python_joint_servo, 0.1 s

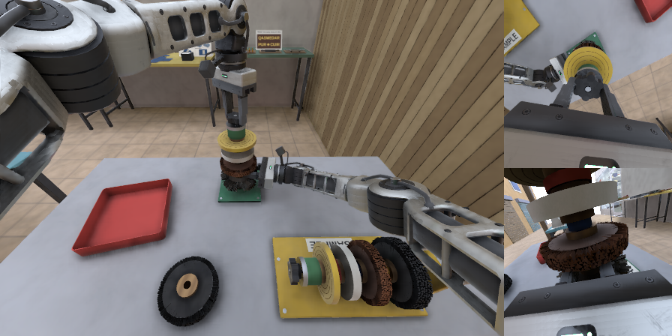R joints 64 11 -103 36 21 58 -127, 577 43 104, 18 98 0, 98 -18 0, 30. L joints 109 -1 -109 36 -63 94 -8, 579 45 298, 0 0 -100, 69 72 0, 46. Torso joints 354. Base. Head 0 42. Camera 124 0 514, 75 0 -67, 0 -100 0
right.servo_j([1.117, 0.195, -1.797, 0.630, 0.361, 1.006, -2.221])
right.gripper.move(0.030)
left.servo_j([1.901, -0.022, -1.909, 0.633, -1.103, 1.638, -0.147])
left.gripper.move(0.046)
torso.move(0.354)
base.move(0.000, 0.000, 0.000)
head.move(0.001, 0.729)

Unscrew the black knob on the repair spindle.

right.servo_j([1.118, 0.197, -1.797, 0.634, 0.360, 1.003, -2.223])
right.gripper.move(0.000)
left.servo_j([1.913, -0.017, -1.937, 0.643, -1.071, 1.636, 0.373])
left.gripper.move(0.040)
